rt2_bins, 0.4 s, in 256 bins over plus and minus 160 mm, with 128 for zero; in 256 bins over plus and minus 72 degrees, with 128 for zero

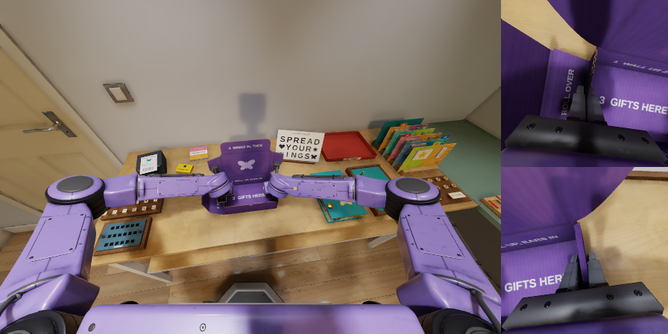R 562 -102 829, 52 1 -85, 12 -99 6, 18. L 518 120 834, 36 5 -93, 13 -99 0, 7. Base. Head 0 50. Camera 122 -1 1501, 64 0 -76, 0 -100 0

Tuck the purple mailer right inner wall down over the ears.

0 128 128 127 128 128 128 233 128 128 128 128 128 128 255 128 128 128 128 128
